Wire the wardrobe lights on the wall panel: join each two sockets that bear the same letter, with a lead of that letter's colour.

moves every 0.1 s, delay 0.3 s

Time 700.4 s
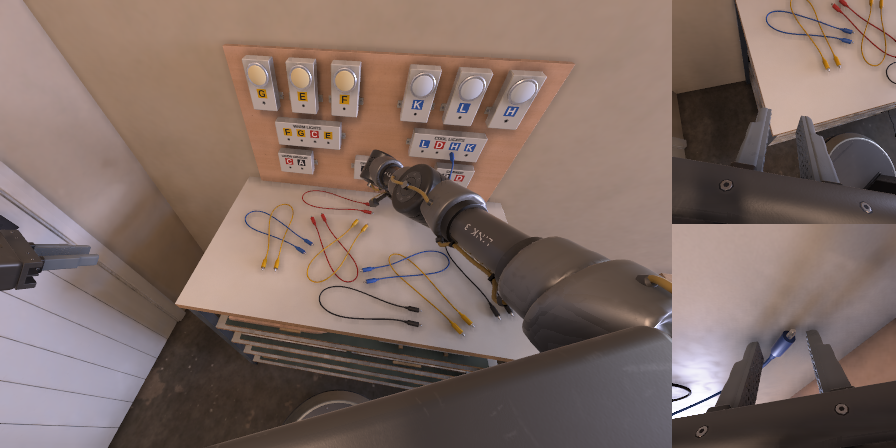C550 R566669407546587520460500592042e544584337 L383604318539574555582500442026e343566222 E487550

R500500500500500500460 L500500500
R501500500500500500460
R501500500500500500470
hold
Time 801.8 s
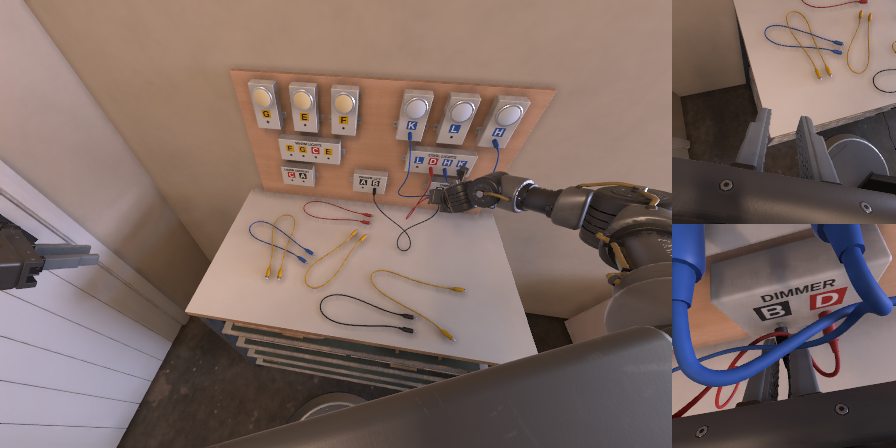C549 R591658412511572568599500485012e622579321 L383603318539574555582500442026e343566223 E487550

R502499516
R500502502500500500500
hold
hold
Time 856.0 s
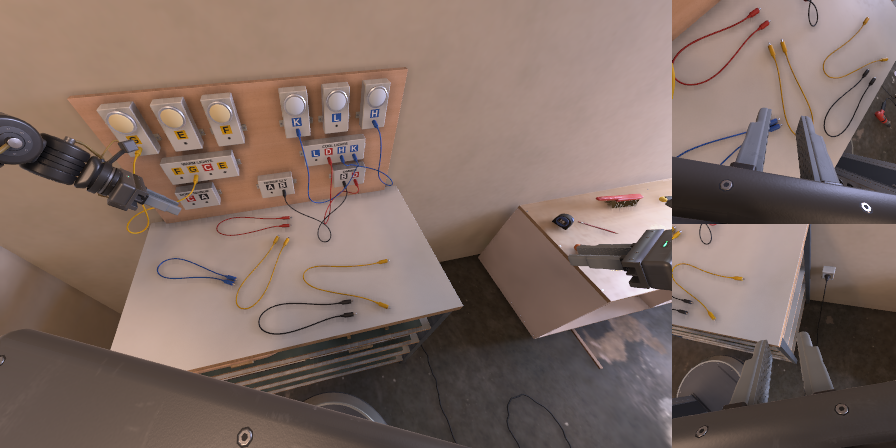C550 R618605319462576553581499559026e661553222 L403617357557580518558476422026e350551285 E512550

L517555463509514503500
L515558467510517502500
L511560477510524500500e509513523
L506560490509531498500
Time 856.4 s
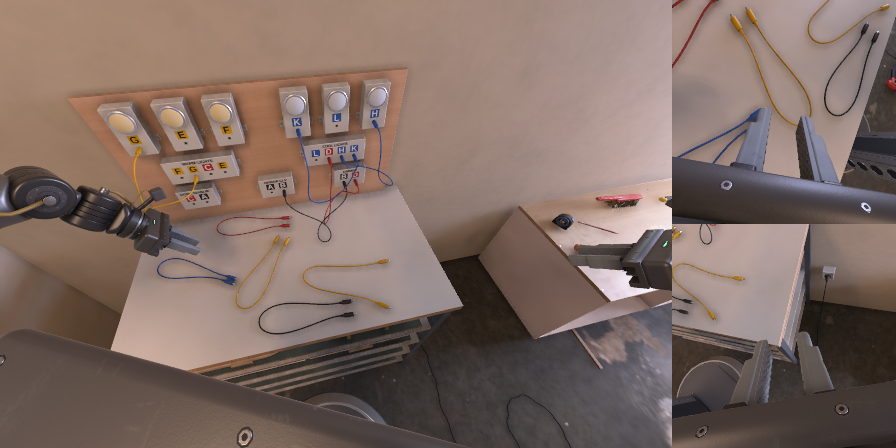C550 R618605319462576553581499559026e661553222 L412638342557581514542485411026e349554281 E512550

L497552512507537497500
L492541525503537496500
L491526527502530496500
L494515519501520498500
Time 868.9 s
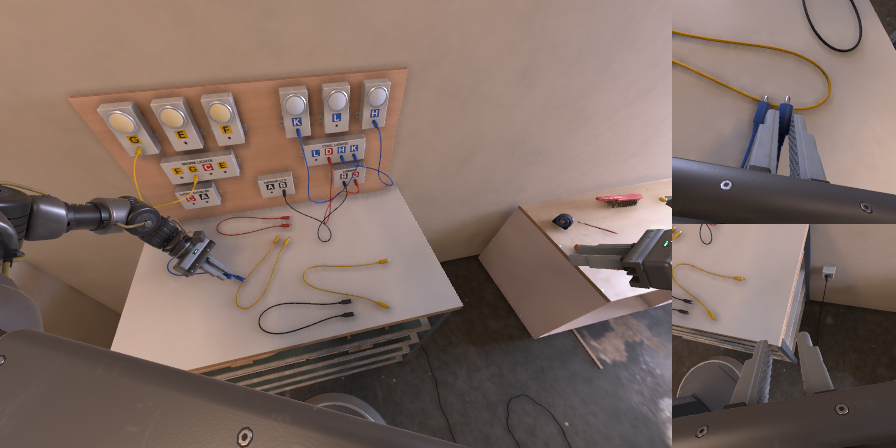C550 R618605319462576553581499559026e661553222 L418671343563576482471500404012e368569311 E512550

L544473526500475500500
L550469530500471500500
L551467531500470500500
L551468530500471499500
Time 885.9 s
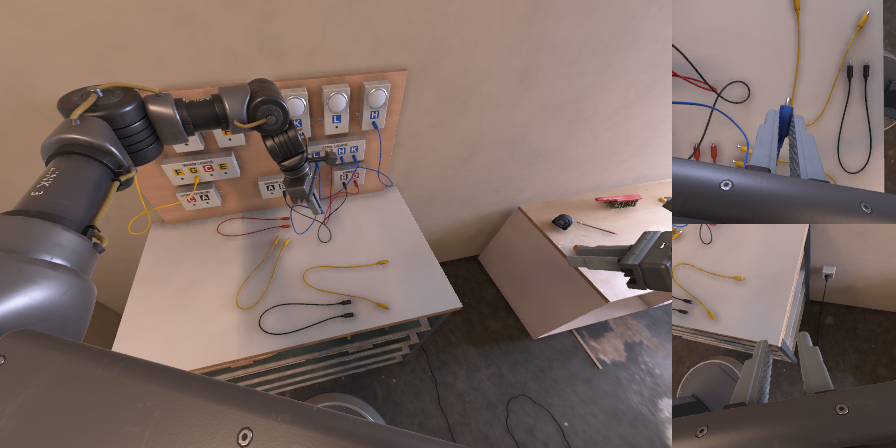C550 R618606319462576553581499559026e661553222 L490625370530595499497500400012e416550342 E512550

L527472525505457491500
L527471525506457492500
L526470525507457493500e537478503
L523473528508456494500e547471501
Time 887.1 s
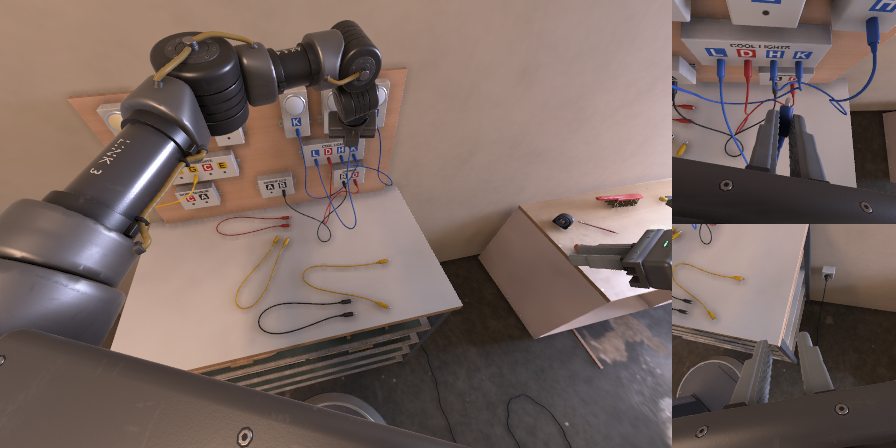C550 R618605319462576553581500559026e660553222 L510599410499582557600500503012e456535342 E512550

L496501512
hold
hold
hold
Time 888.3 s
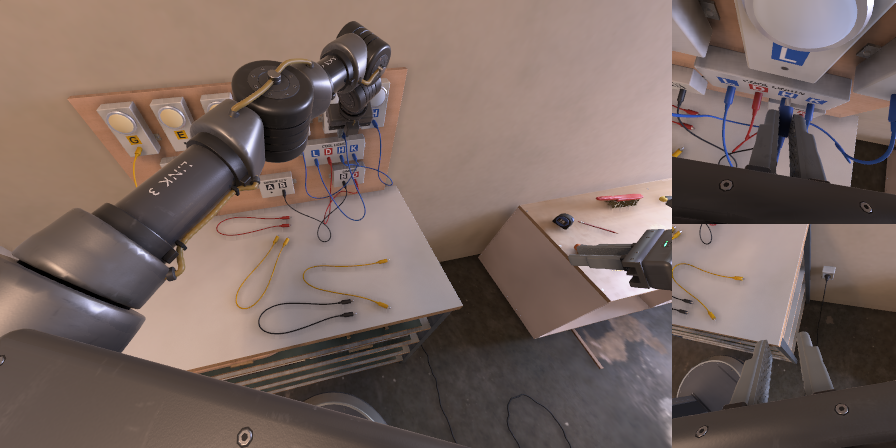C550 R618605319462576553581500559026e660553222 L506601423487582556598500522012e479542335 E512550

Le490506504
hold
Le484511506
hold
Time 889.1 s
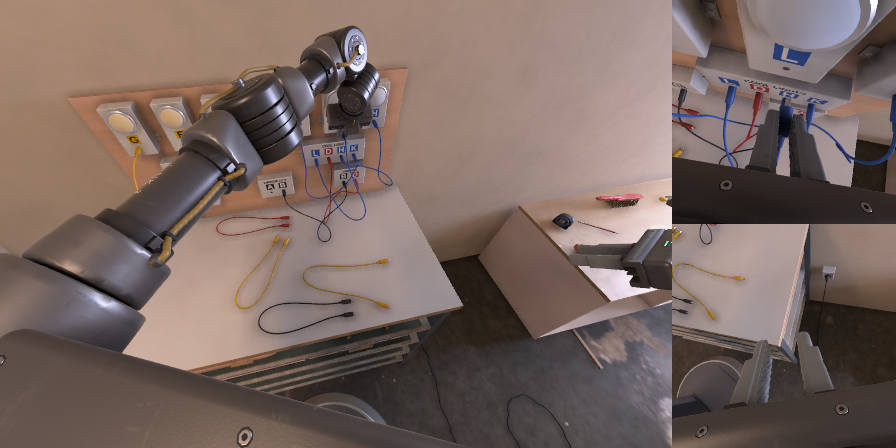C550 R618604319462576553581499559026e661553222 L506601422487582556598500522012e473546338 E512550

Le491521502
L500500500e492524501
Le494525499
Le495525499
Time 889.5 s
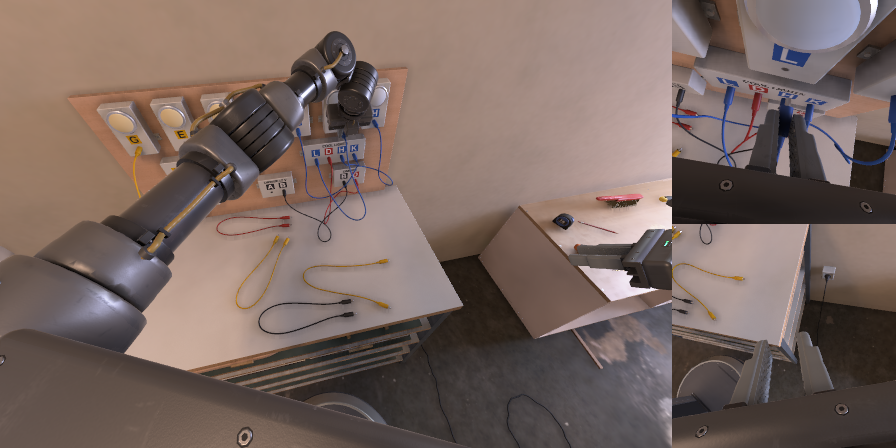C550 R618604319462576553581499559026e661553222 L506601423488582556598499522012e468552340 E512550

L500500500e497527497
Le497528497
Le499525496
L498499501
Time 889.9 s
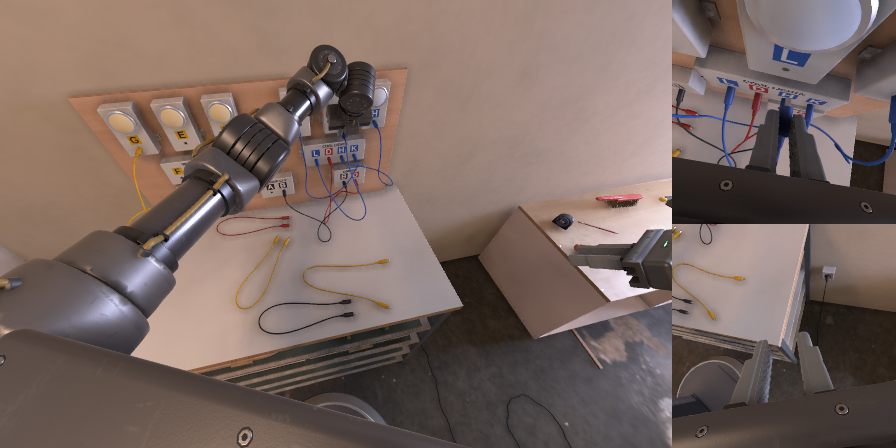C550 R618605319462576553581499559026e661553222 L506601423488582556597499522012e466562340 E512550

L497499502e498507499
L495499504e498501500
L496500504
L496499505501500501500
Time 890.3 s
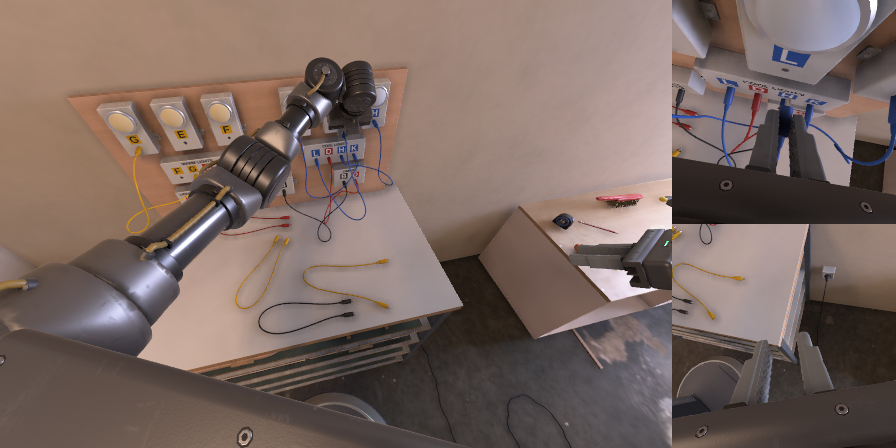C550 R618604319462576553581499559026e661553222 L505600423488582556597499522012e465570339 E512550

L496499504
L496500504
L497499505
L497499506
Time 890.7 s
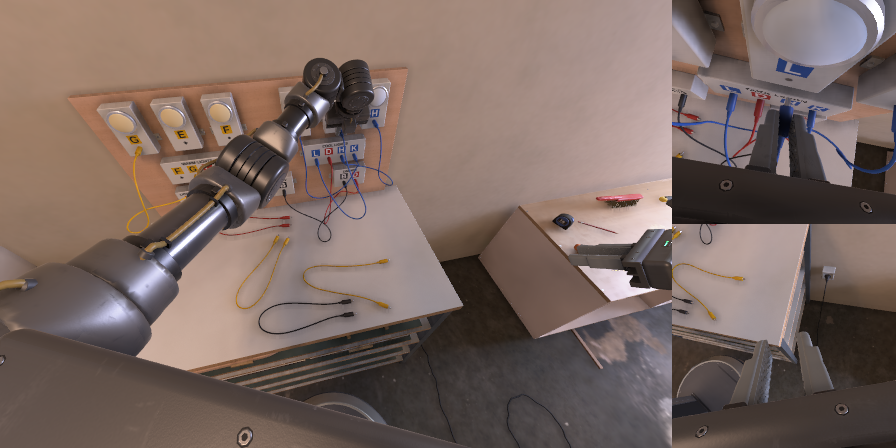C550 R618604319462576553581499559026e661553222 L504600425487581557597500522012e464570339 E512550

L497499506
L498500505
L498499505
L499500505
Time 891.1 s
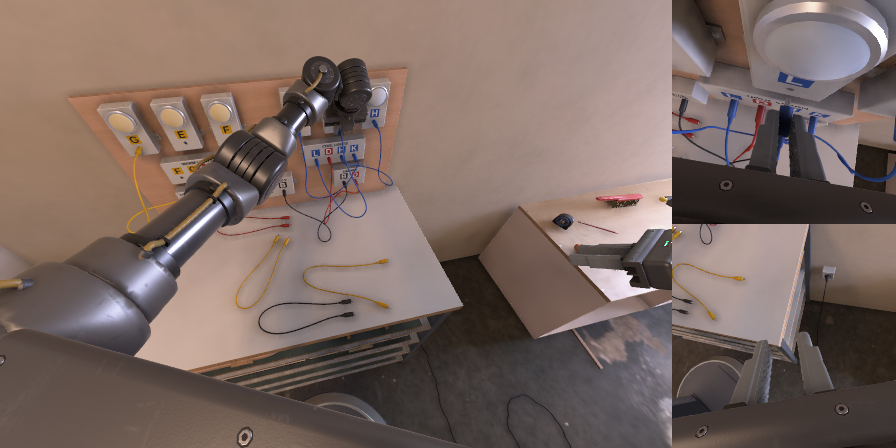C550 R618604319462576553581499559026e661553222 L503600427487581557597500522012e464568339 E512550

L499500506
L499500506
L498499507
L497500508
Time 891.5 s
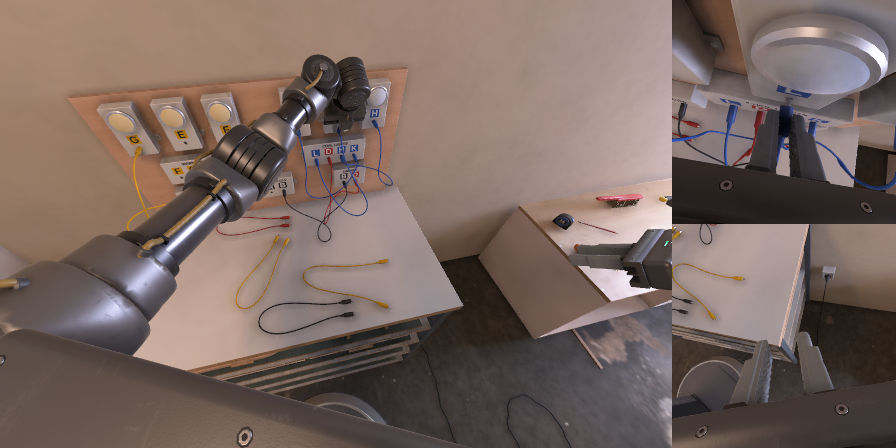C550 R618604319462576553581499559026e661553222 L502600429487582556597500522012e464566340 E512550

L497501509
L497501511
L496501512
L496501514
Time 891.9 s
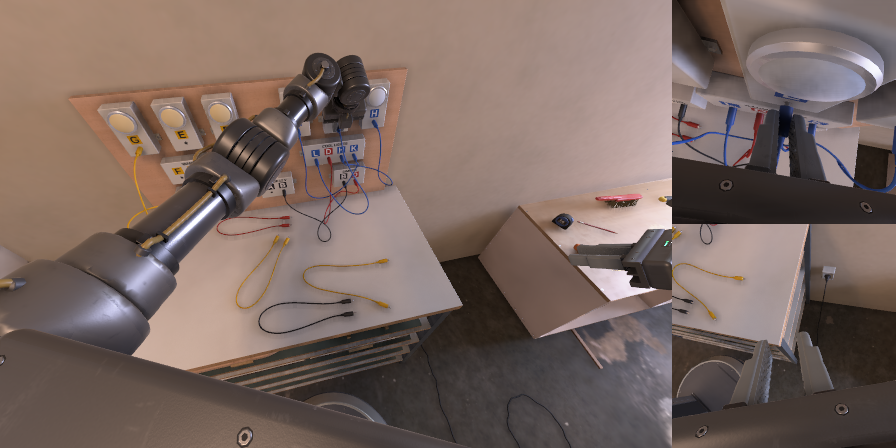C549 R618604319462576553581499559026e660553223 L502600431487582556598500522012e465563341 E512550

L496501513
L496500514
L495500516
L499504505500500500500
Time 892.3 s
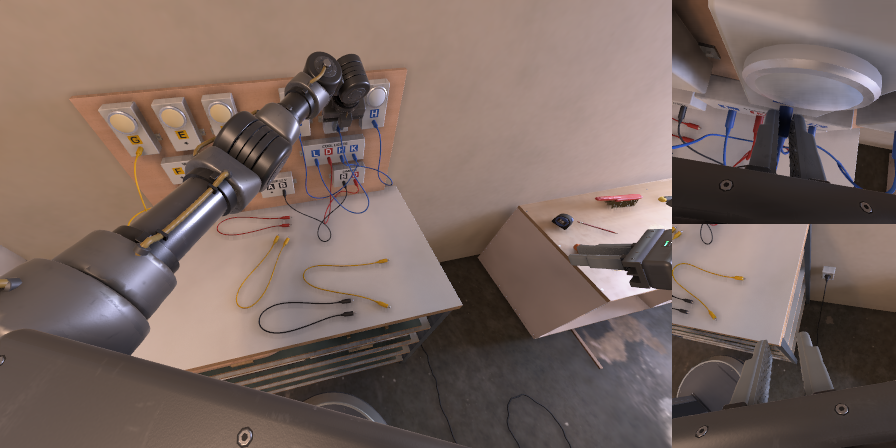C549 R618604319462576553581499559026e660553224 L502600432487582555598501522012e467561341 E512550

L500504503
hold
hold
hold
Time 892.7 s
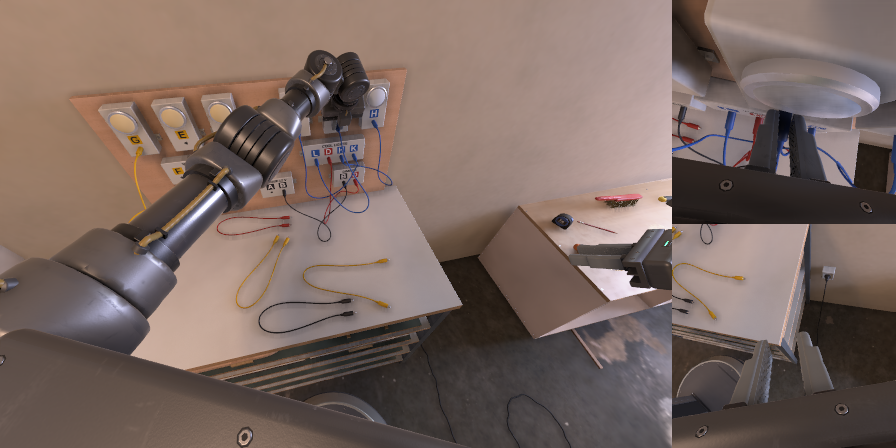C549 R618604319462576553581499559026e660553223 L501600432487583554598501522012e468558340 E512550

hold
L500504499
L501504496
hold
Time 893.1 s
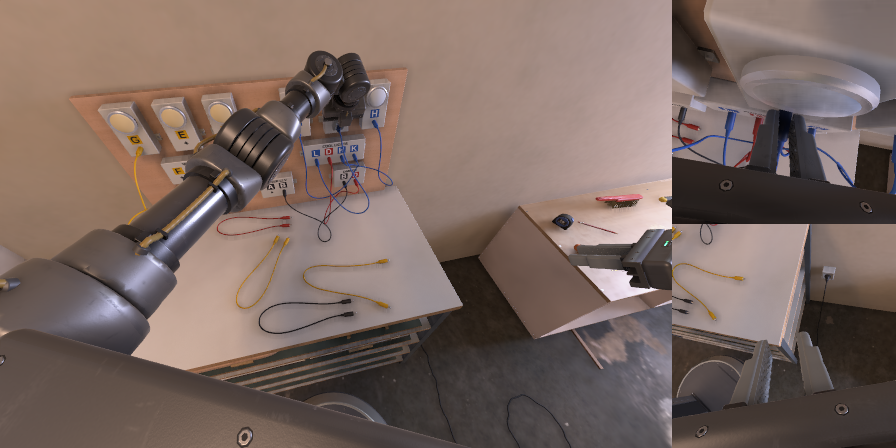C549 R618604319462576553581499559026e661553223 L501600432487582555598501522012e467560340 E512550

hold
hold
L501504496
hold
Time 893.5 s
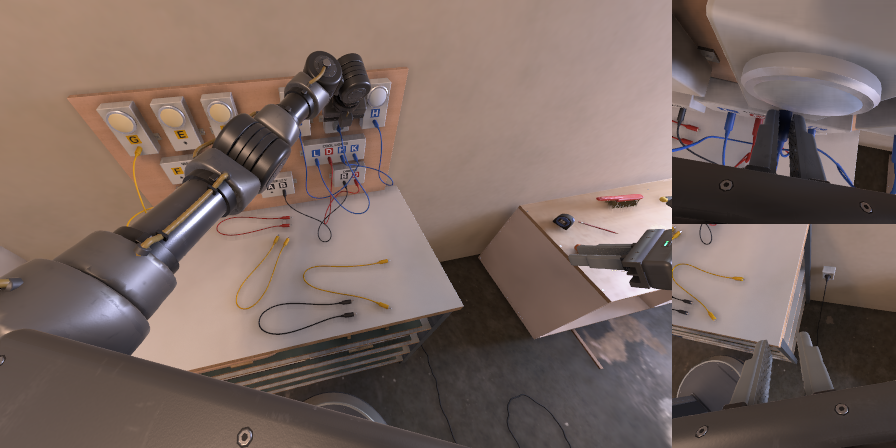C550 R618604319462576553581499559026e661553222 L502600431487582556598500522012e466562339 E512550

L500499499500500500500
hold
hold
hold
L500500499
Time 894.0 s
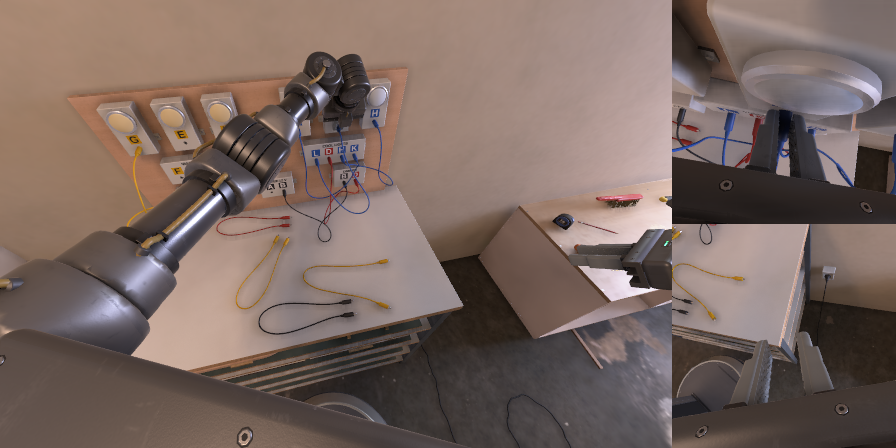C550 R618604319462576553581499559026e661553222 L502600431487582556598501522012e466562340 E512550

hold
hold
hold
L500500500500500500514
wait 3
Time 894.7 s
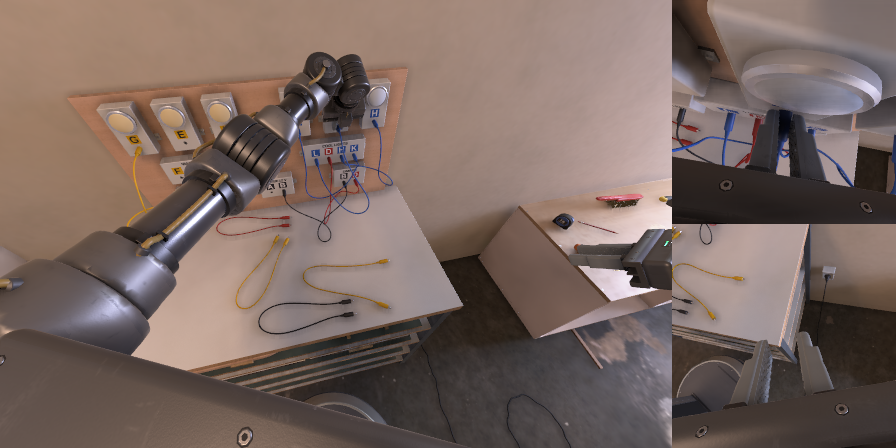C550 R618604319462576553581499559026e661553222 L501600432487582556598500522012e466562340 E512550

hold
hold
L499499499499500500500
L500499499498500500500e502504499
L500500499e500515498
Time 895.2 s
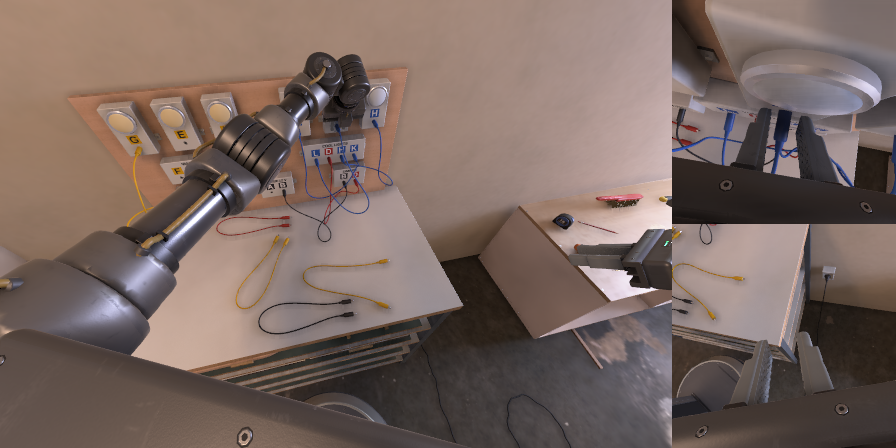C550 R618604319462576553581499559026e661553222 L502600432487582556598500522026e466562340 E512550

Le500520497
Le501521496
L499500500500500500500e505518496
L500500500e505515495
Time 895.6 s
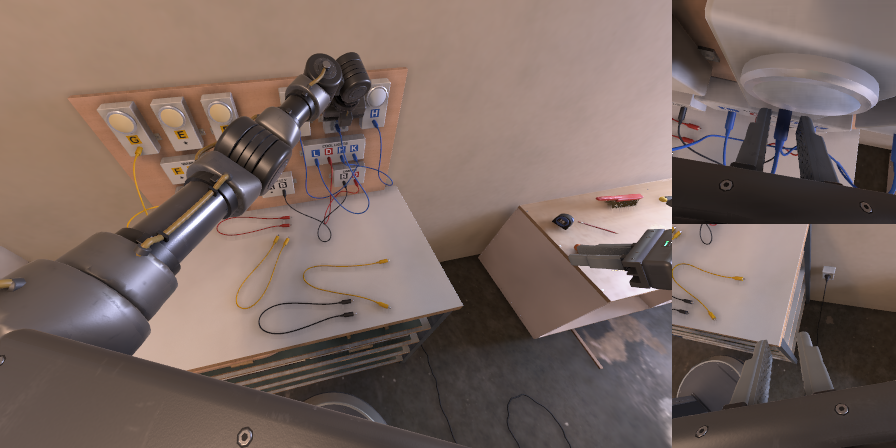C550 R618604319462576553581499559026e661553222 L502600432487583555598501522026e466564340 E512550

Le506511495
Le507509495
L500497496
L502491489
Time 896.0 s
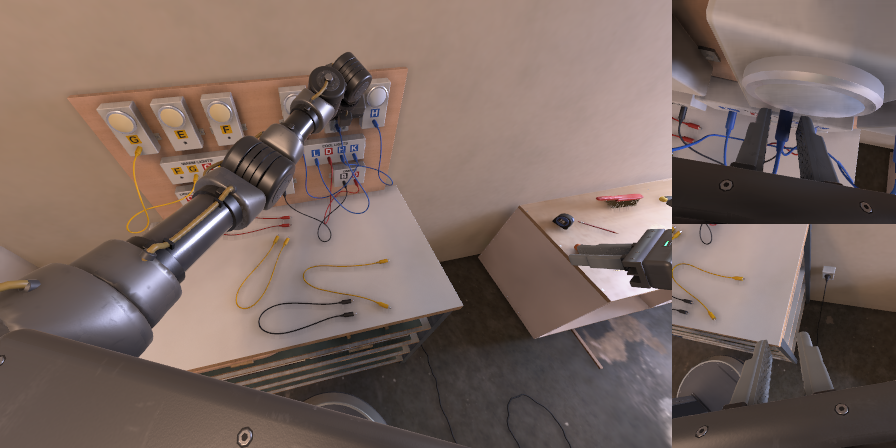C550 R618604319462576553581499559026e661553222 L502600432487583554598501522026e468572337 E512550

L506484477500505500500
L511480464500514500500
L513482453500521499500
L511488446500527493500
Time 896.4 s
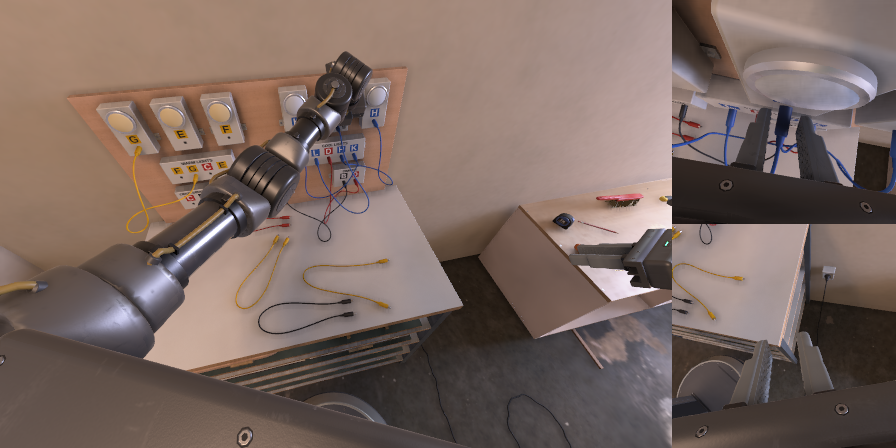C550 R618604319462576553581500559026e660553222 L502599430487583554598501522026e469574336 E512550

L505497445500529484500
L493507454498524474500
L487512473497513476500
L491511489
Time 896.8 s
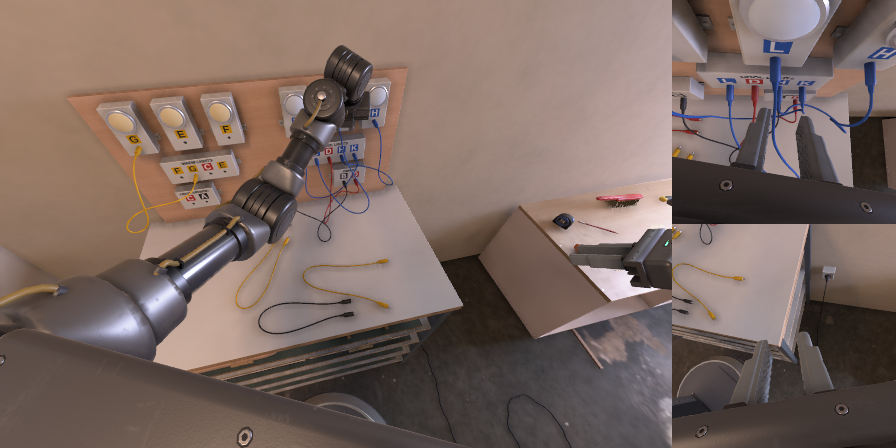C550 R618604319462576553581500559026e661553222 L507591410509583556599494491026e470597327 E512550

hold
hold
hold
hold
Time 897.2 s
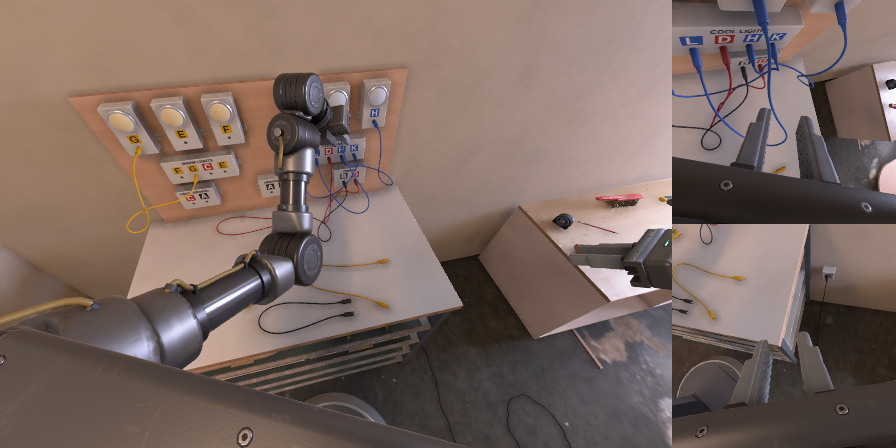C550 R618604319462576553581499559026e661553223 L504594401539578550592470475026e480605317 E512550

hold
hold
L499499501
L498494504502499500500
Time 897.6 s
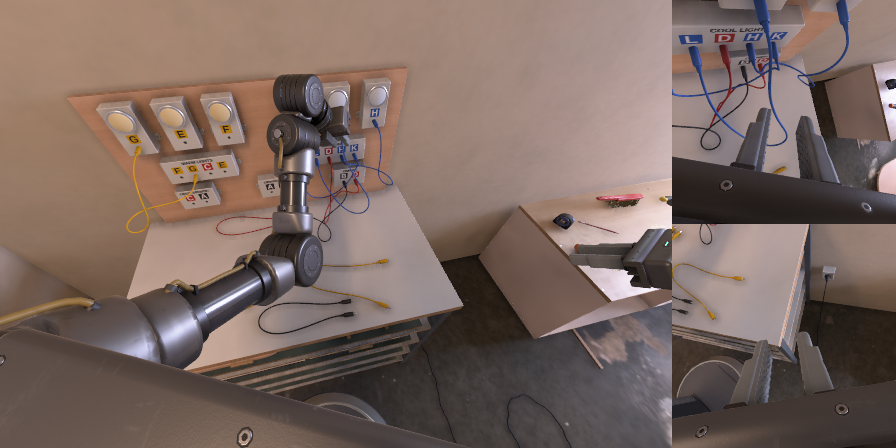C550 R618604319462576553581499559026e661553222 L504595401538578550592470476026e479605317 E512550

L496487508506498501500
L495478512510497503500
L494469516514497504500
L494460519518496505500
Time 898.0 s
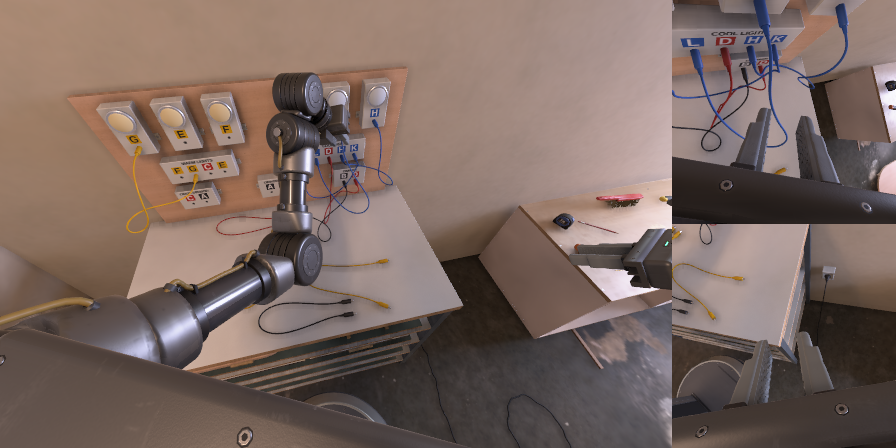C550 R618604319462576553581499559026e661553222 L504593401538577551593471476026e479604317 E512550

L495453519522496505500
L498448517525497506500
L503444514527500506500
L508444509529502507500
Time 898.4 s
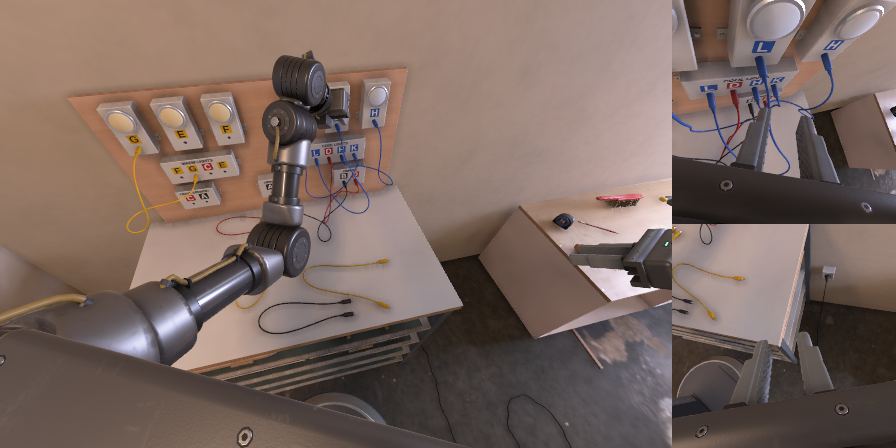C550 R618604319462576553581499559026e661553222 L502581408530567568595481476026e473603321 E512550

L514448503529505507500e457485519
L520458497528508508500e453483518
L524469491526512509500e450481516
L527486485523515510500e448481513
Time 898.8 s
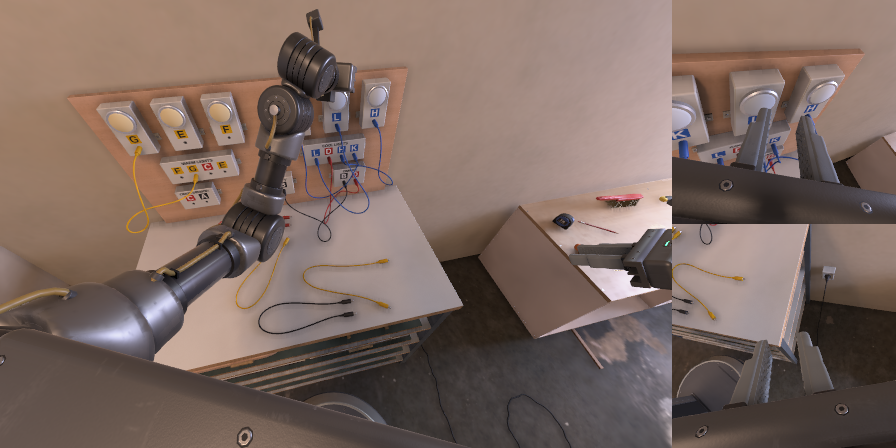C550 R618604319462576553581499559026e661553222 L504559413525541588596500473026e460599329 E512550

L526505482518517512500e447479510
L522525479512519513500e445478507
L513544478506520514500e443477503
L502562477500520515500e442477498
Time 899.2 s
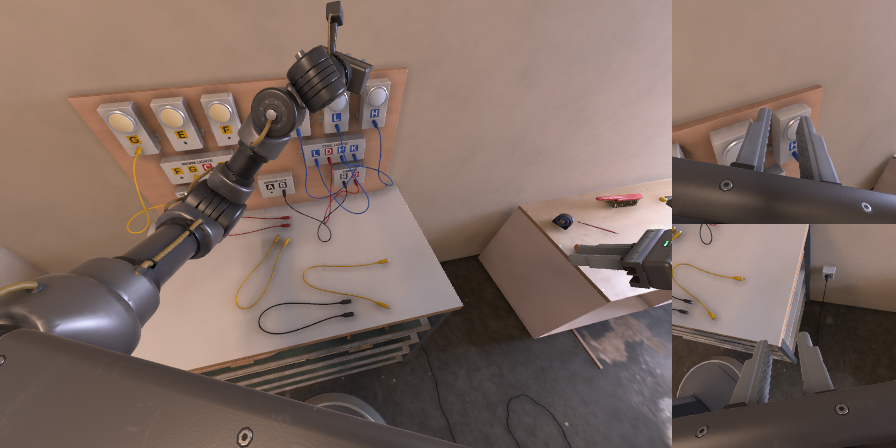C550 R618604319462576553581499559026e661553222 L513550409536514592589523462026e440591336 E512550

L488576477493519515500e442475494
L474586475488517515500e443474490
L460591473483514515500e445475487
L450590470480510514500e450478484
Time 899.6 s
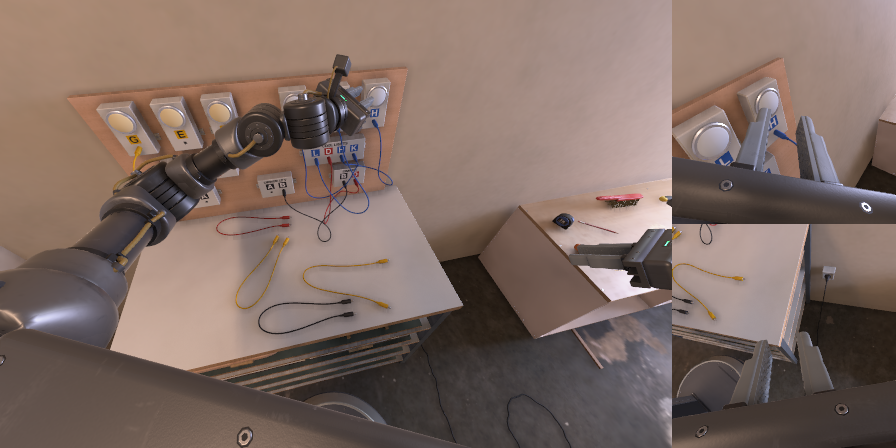C550 R618604319462576553581500559026e660553222 L517568400556517581571542443026e418583337 E512550

L441587466477507513500e454477482
L437580463475504511500e457480480
L435572460475501509500e462482479
L439560460476499508500e467484480
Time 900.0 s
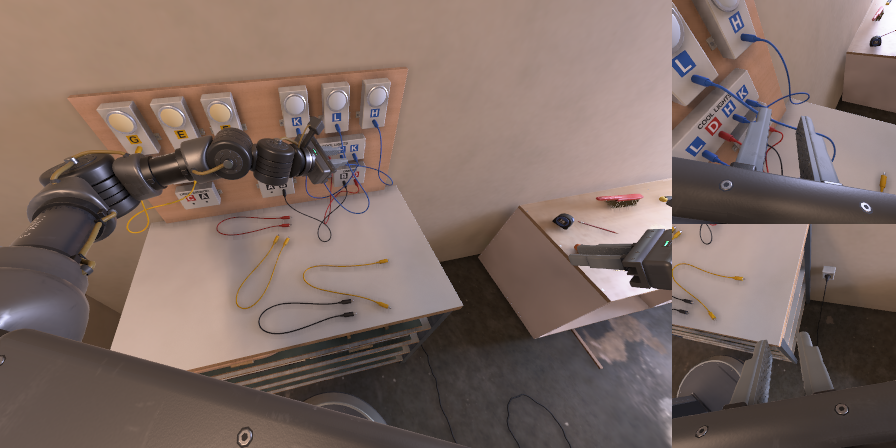C550 R618604319462576553581500559026e661553222 L501603390562544564552538424026e397573332 E512550

L444551460478498507500e472487481
L451541464481497505500e476490482
L459533467484497504500e482492485
L470522475488498503500e488495489
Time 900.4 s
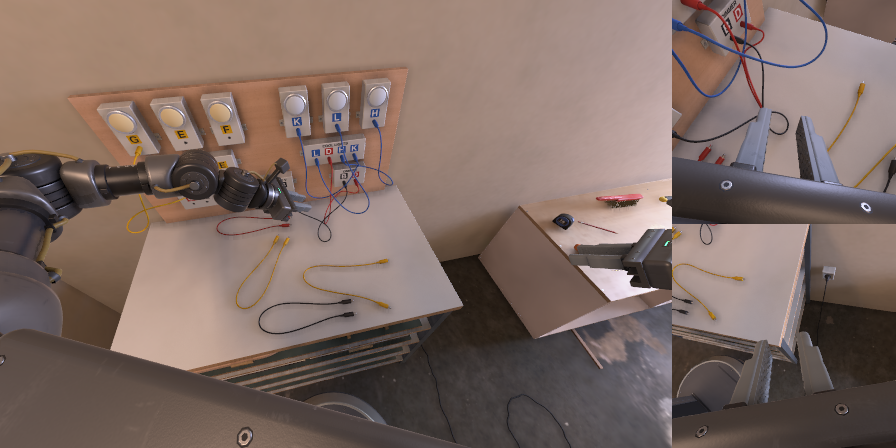C550 R618604319462576553581499559026e661553222 L477629374556569545548517414026e381567324 E512550

L480514482491499502500e492495493
L490508490495499501500e497498497
hold
hold
